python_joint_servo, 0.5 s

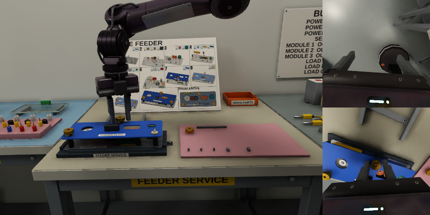R joints 43 20 -52 62 -79 -46 138, 510 -133 67, 0 0 -100, -44 -90 0, 34. L joints 74 59 -94 85 -71 -7 115, 486 356 158, 0 0 -100, 0 -100 0, 110. Torso joints 945. Base. Camera -14 278 307, 63 -71 -31, -76 -65 -4
right.servo_j([0.743, 0.344, -0.903, 1.078, -1.376, -0.800, 2.401])
right.gripper.move(0.034)
left.servo_j([1.283, 1.022, -1.633, 1.479, -1.248, -0.120, 2.013])
left.gripper.move(0.110)
torso.move(0.945)
base.move(0.000, 0.000, 0.000)

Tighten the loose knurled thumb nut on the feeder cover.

right.servo_j([0.821, 0.375, -1.060, 1.088, -1.346, -0.679, 1.850])
right.gripper.move(0.032)
left.servo_j([1.284, 1.021, -1.633, 1.477, -1.248, -0.120, 2.012])
